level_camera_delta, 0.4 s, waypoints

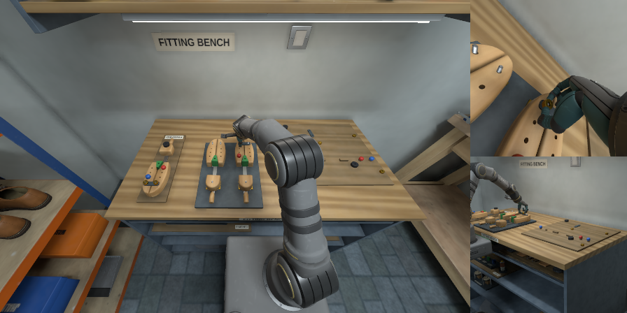R 26 565 569, -1 100 -2, 11 2 99, 5, tips 14 26 90, 16 50 92, 6 36 55. Base. Head 0 49. Camera 623, 0 76 65, 100 0 0

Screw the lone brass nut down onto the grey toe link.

R500497499501612497495t501505498i501494497m500500499 B500500500 E498499
